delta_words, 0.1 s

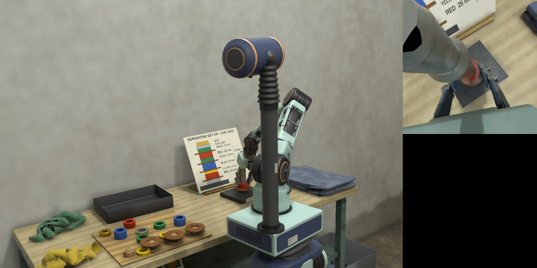R 179 730 2111, -14 88 45, 95 0 31, 52. Base. Camera 1674, -1 22 98, 100 5 0

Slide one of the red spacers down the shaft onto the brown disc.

R down 1 open 13 B500500500
